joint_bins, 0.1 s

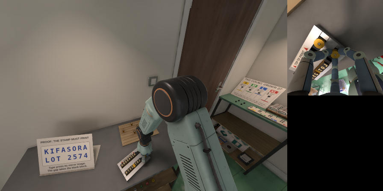R joints -7 26 126 -2 22 158, 372 50 36, -1 0 -100, -86 -51 1, 19, tips 0 -17 145, 15 9 146, -16 8 146. Torso joints 301. Base. Camera 54 178 726, 80 -31 -52, -36 -93 0

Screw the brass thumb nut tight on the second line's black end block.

128 128 129 128 127 132 7 128 128 128 128 128 128 128 128 128 128 128 128 128
